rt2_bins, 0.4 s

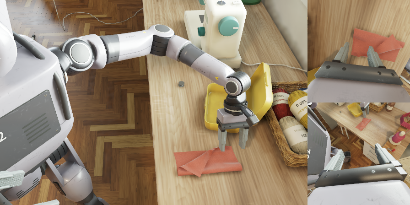R 335 -62 359, 4 78 -63, 99 4 10, 94. L 458 496 58, 25 -23 -94, -63 -78 2, 56. Camera 686 -136 877, -47 53 -71, 75 66 0

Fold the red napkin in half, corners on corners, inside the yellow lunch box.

0 128 128 128 128 128 128 0 138 120 97 127 129 134 103
